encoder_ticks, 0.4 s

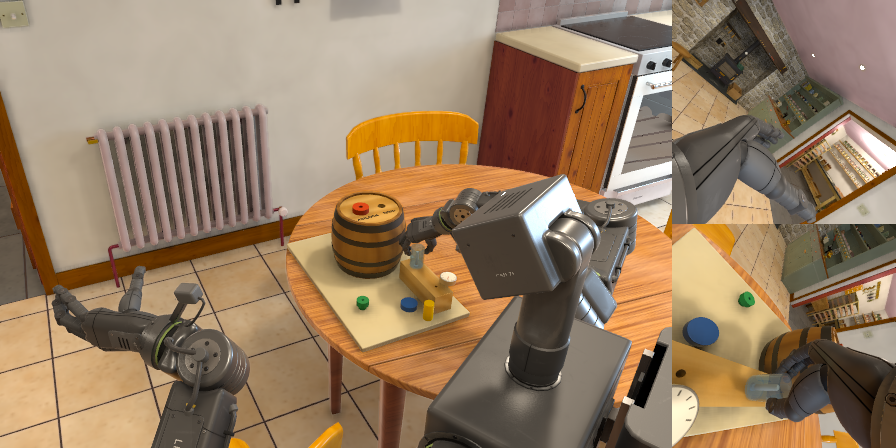R joints 45 94 -55 100 84 -36 -29, 490 -519 115, 22 -37 -90, 86 51 0, 28, tips 13 19 104, 20 60 105, 5 59 105, -8 34 54, -18 33 49. L joints 67 63 -35 132 20 -77 153, 538 264 474, 88 -47 11, -47 -88 3, 81, tips 13 10 103, 18 -89 104, 3 -89 105, -11 -90 102, -24 -88 86. Torso joints 616. Base. Camera -69 580 949, 50 -68 -53, -80 -59 0
2555,3116,1421,3185,3005,1643,1720,28,13,19,104,20,60,105,5,59,105,-8,34,54,-18,33,49,2808,2766,1648,3548,2270,1169,3794,81,13,10,103,18,-89,104,3,-89,105,-11,-90,102,-24,-88,86,616,0,0,2048

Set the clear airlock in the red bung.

2610,3114,1501,3182,3040,1511,1700,13,14,34,100,19,51,103,5,51,103,-8,34,51,-17,33,46,2808,2766,1648,3548,2270,1169,3794,81,13,10,103,18,-89,104,3,-89,105,-11,-90,102,-24,-88,86,616,0,0,2048
